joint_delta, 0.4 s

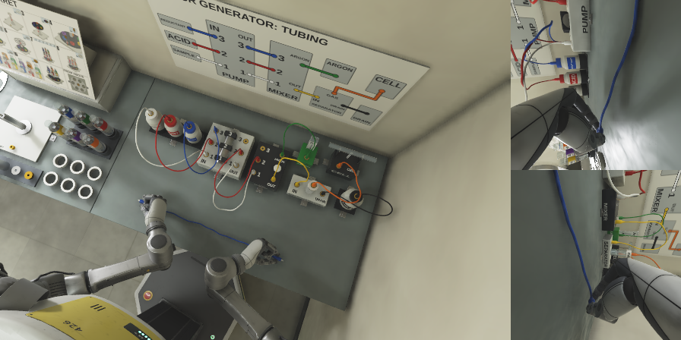R joints 14 30 -83 95 -34 -103 57, 407 -238 40, 12 -81 -58, 99 15 0, 1, tips 16 38 135, 17 61 136, 7 49 67, -11 47 60. L joints -16 11 -44 93 -64 -88 40, 336 269 41, -10 81 -57, -99 -13 0, 1, tips 16 -38 134, 18 -61 136, 7 -49 68, -11 -46 61. Torso joints 922. Base. Camera 399 -164 1231, 20 12 -97, 50 -87 0

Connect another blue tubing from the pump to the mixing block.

R498503509523497491483499t501513496i502486495m500500500r500500500 L495504501526503496481499t501489497i502511496m500500500r500500500 B500500500
